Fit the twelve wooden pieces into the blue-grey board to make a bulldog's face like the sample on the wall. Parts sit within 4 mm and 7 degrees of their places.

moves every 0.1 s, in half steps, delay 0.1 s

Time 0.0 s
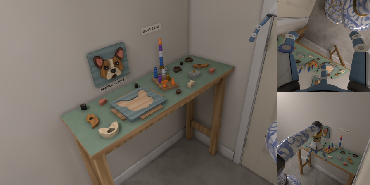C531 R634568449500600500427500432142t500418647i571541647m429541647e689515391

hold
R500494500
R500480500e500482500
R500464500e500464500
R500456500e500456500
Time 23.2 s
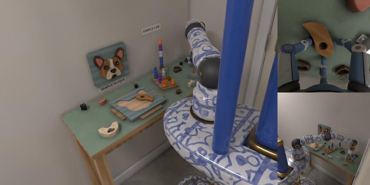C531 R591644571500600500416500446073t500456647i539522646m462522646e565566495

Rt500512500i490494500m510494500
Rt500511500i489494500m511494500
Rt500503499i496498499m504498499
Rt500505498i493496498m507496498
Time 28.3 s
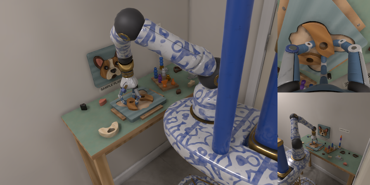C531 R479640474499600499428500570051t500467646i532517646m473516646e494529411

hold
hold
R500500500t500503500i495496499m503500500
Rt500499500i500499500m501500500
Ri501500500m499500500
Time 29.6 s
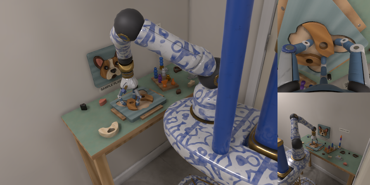C531 R478640474499600499428500570066t500459646i537521647m465520646e494529411

R500488500m498502500
R502470502m499501500e508490490
R505448505e516480485
R517434514500496500500e526470494
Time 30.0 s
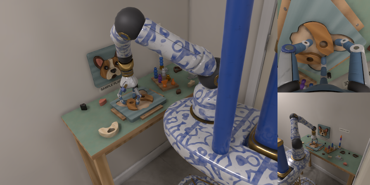C531 R479637474499600499428500570067t500458646i536521647m464521646e495528410

R535430528500494500500
R557442548500492500500
R576464564500488498500
R587482577500484498500e515488563
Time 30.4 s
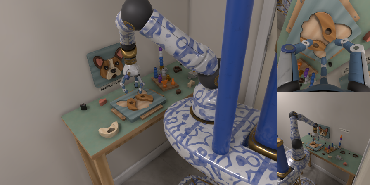C531 R486624479499600499426500567067t500458646i536521647m464521646e502520412

R591494586500484498500e510498574
R590500590500484500500e512502583
R588500594500484500500e516508586
R585500595502484500500e519512586
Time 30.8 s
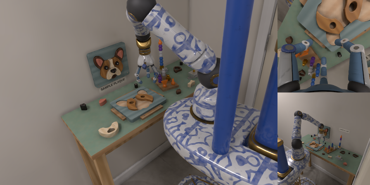C531 R505622497499600499418500558067t500458646i536521647m464521646e505519427

R583500597502484498500e521518589
R580500598502482498500e525524590
R578500602502482500500e529530591
R573500603502484500500e535536592
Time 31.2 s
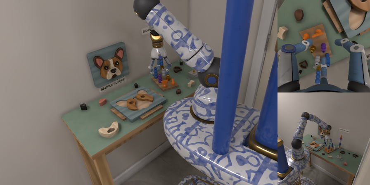C531 R523622517500600499412500547067t500458646i536521647m464521646e510523447

R570500606502484500500e539542591
R568502608502484500500
R566508609502484500500
R560518608502484500500
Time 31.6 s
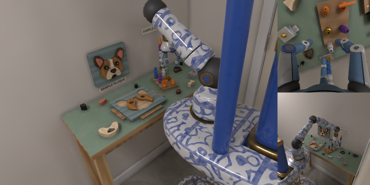C531 R539622540500600499406501535067t500458646i536521647m464521646e519532467

R552532604504486501500
R542544587504488501500e556580568
R531552564504492501500e542574550
R515550540502496500500
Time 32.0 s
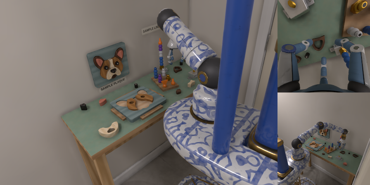C531 R551628561500600499403501525067t500458646i536521647m464521646e533548485

R504538519502498500500
R498524508
hold
R500502500
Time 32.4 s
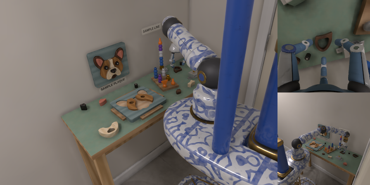C531 R554636567500600499403501522067t500458646i536521647m464521646e537556489

hold
hold
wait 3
R500502500t500494500i505503500m495503500
R500506500t500493500i506503500m494504500
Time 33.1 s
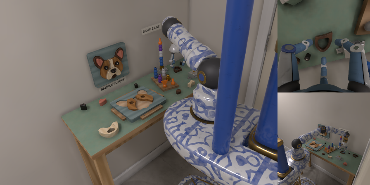C531 R554636567500600500403500523067t500458646i536521647m464521646e537556489

R500512500
R500516500
R500518500
R500518500m499500500
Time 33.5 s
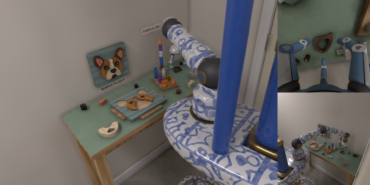C531 R554639567500600500403500523080t500452646i542524647m458524646e537557490

R500518500
R500516500
R500512500
R500508500
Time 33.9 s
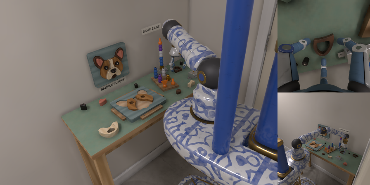C531 R554643567500600500403500523081t500452646i542524647m458524646e537559490

R500504500
hold
hold
Rt500506500i495497500m505497500
Rt500511500i490494500m510494500
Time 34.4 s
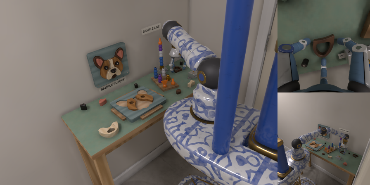C531 R554644567500600500403500523081t500452646i542524647m458524646e537560490

Rt500512500i490494500m510494500
Rt500503500i496498499m504498500
Rt500506499i492495498m508496499
Rt500507498i491494497m509495498
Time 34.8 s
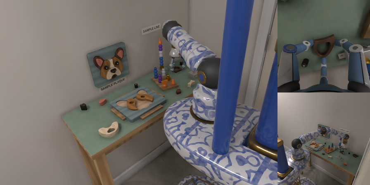C531 R554644567500600500403500523063t500461647i535520647m465520647e537560490

R501496496500498500500t500508498i491494498m509494498
R500488492t500509498
R497470475500496500500
R495446452500492500500i492494498
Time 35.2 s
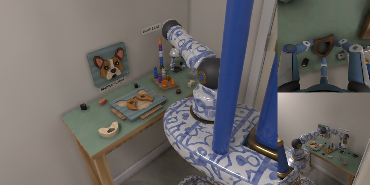C531 R554643566500600500402500522060t500461646i533520646m468519646e537559490

R490426424500486500500e454402440
R485414396500480500500e451386419
R478418380498478500500e457384402
R471436375498476500500e468398398
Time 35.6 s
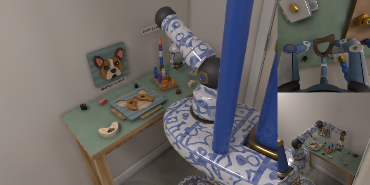C531 R552629551500600501401500512060t500461646i533520646m468519646e528539478

R464458379498474498500i493493498m507494498
R457480384497474497500
R451494390496476499500
R445498397496474499500e494454417
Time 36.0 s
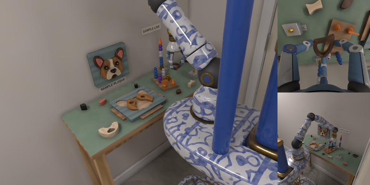C531 R544619525500600501400500494060t500461646i533519646m468519646e523519456

R438498402498474500500e495462421
R430498408498474500500e499466424
R427500416498476500500e501472433
R421500423498476500500e500480438
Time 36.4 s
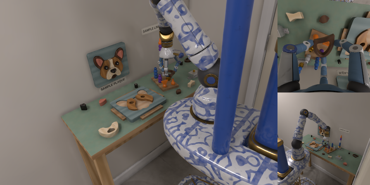C531 R531619505500600501403500476060t500461646i533519646m468519646e522510439

R414500427498474500500t500508498i493492498m506494498e498488444
R406500434498474500500e493494451
R401500441498476500500e486500460
R393500447500476502500e479506467
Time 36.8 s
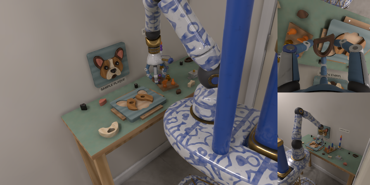C531 R512620489501600500409501458060t500461646i533519646m468518646e521507426

R388504452500476502500e470514471
R382508459498476502500e458524478
R380518467498476502500e448536486
R383532474500478502500
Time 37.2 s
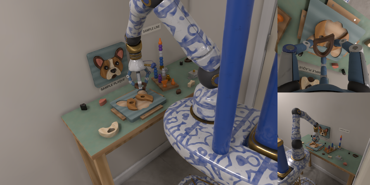C531 R488620479501600500418501443060t500461646i533519646m468518646e515510419

R400546481500482502500
R425552489500486502500
R452548495500492502500
R478538499500496502500
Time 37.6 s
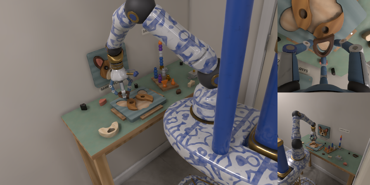C531 R467629475501600500427501432060t500461646i533519646m468518646e502520419

R494524501
R500510502
hold
R502500500i493492499m505495499
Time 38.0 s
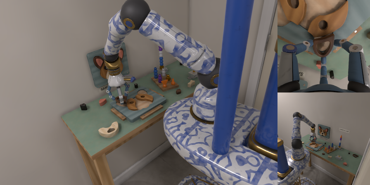C531 R464635475501600500428500430060t500461646i533518646m468518646e499523421

hold
hold
hold
hold
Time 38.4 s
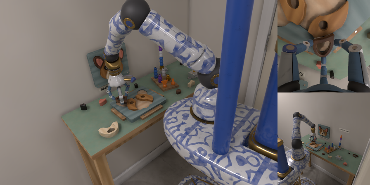C531 R464635475500600500428500430060t500461646i534518647m468518646e499523421

R500502502500502500500
R497504503500504500500
R498506502500504500500
R498506500
R500506500
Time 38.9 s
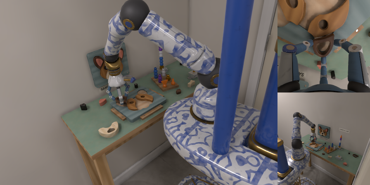C531 R463636475500600500427500432060t500461646i534518647m468518646e499524421

R500508502
R500510500
R500510500m504494499
R500510500
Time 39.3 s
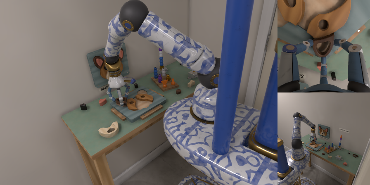C531 R463638475500600500427500432060t500461646i534518647m468518646e498525422

R500508500
hold
hold
hold
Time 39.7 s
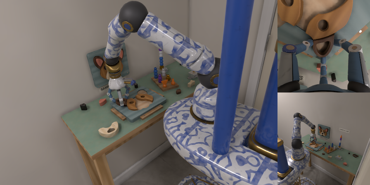C531 R463639475500600500427500432060t500460646i533518647m467517646e497526422

Rt500504499i496496499m502498499
Rt500499500i499500500m500500501
Ri501500500m499500500
Rt500499500i502501500m498501500
Rt500498500i502501500m498501500
Rt500497500i503501500m497502500
Rt500495500i506504500m494504500
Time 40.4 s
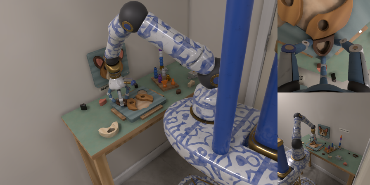C531 R463639475500600500427500432065t500458646i535520647m465518647e497526422

Rt500497500i505503500m495504500
hold
Ri501501499
R502496500
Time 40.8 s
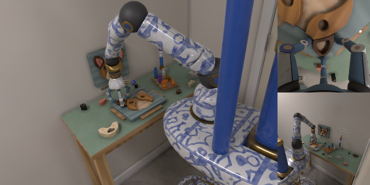C531 R463639475500600500427500432075t500454646i540522647m460522647e497526422

R506490501
R520478504500502500500e512486494
R539464509500504500500e524472493
R562460514500506500500e535462500
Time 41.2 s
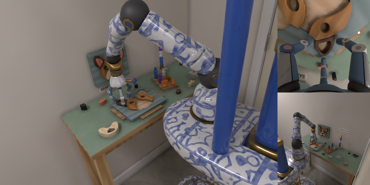C531 R466636476500600500426500433075t500454646i540523646m460522647e499524422

R585468521500508500500e541460507
R601482527500510500500e542464516
R608492529500512498500
R613498527500512498500
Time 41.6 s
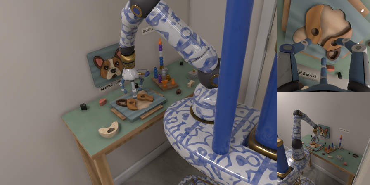C531 R485630480499600500422499438075t500454646i540523646m460522647e507516423

R613500527500512498500
R613498527500512498500e537482529
R612498529500512498500e534486530
R611500527500512500500e534488532
